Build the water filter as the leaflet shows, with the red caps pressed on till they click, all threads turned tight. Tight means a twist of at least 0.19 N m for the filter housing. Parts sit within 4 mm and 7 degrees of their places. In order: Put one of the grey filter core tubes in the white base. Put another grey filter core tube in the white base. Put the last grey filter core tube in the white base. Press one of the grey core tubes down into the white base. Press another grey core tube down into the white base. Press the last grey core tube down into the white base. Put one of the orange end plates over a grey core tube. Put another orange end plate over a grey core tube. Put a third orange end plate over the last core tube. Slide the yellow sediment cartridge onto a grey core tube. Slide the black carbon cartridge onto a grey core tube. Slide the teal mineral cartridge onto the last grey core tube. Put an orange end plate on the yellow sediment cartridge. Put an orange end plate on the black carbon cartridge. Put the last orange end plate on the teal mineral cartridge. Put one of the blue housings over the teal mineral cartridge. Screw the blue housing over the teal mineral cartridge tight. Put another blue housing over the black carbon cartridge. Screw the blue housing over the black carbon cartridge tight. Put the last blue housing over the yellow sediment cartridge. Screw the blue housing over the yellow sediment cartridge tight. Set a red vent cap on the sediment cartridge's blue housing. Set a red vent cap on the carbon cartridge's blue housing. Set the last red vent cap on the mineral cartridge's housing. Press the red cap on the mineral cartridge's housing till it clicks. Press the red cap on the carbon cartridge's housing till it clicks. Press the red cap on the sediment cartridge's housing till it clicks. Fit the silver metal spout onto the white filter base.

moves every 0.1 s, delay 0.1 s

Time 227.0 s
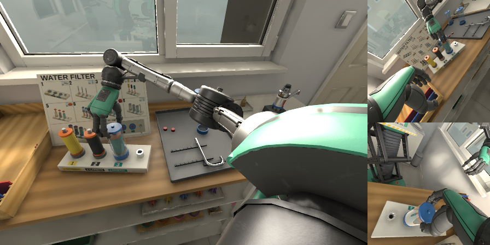C540 R441593348499600501456501410049t514515624i524579625m506578625r490540560l479540554e519559334 L388573280501600499484499401050t515486624i521421625m504421625r488420622l473418609e391515175 E455537

R501500500500552500500
R501500500500552501500
R501500500500552501500t503517497r500501499l500501499
R501500499500552501500
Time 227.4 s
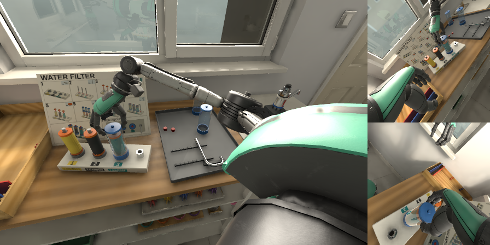C540 R442593348500600501407500462049t514515624i524579625m506578625r490541557l478541552e539562335 L388573280501600499484499401050t515486624i521421625m504421625r488420622l473418609e391515175 E455537

R500500499500552500500
R500500499500552500500r500501499
R500500499500552500500
R500500499500552500500
